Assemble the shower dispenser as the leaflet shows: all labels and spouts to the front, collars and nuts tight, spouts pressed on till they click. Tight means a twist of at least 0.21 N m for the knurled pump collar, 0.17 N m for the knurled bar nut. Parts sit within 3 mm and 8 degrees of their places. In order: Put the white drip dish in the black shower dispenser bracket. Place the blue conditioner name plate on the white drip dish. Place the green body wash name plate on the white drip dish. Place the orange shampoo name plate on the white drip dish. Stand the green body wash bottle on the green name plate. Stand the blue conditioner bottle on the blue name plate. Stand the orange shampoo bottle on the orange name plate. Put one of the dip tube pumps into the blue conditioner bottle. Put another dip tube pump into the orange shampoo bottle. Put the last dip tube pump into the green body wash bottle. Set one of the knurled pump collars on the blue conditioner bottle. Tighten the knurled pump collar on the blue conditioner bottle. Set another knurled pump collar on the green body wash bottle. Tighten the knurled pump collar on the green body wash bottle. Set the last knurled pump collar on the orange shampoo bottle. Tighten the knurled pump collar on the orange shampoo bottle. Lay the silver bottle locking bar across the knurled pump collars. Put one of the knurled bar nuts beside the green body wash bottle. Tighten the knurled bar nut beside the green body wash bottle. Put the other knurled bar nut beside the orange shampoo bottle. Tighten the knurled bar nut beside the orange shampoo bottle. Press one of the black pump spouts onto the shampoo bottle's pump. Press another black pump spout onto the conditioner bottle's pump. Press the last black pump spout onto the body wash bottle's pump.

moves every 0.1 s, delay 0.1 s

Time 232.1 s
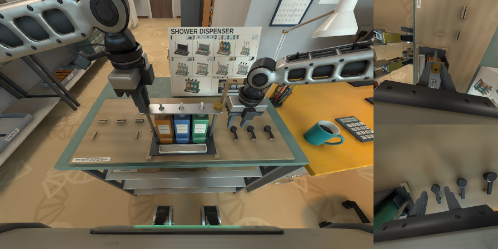C552 R548597324499600499600501501041e604513289 L470564317500600500528500596024e402521296 E500552

L499500500500560500500
L499500500500560500500
L499500500500560500500e500501500
L499500500500560500500
L499500500500560500500
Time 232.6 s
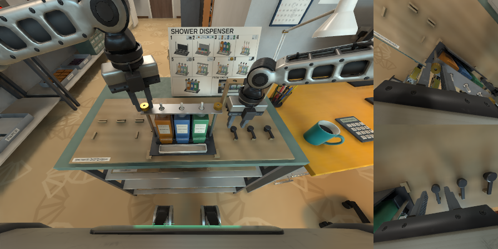C552 R548597324499600500600501501041e604513289 L470564317500600500598500518024e402522296 E500552

L499500500500561500500
L499500500500561500500
L500500500500560500500e500500500
L500500500500556500500
L500500500500536500500
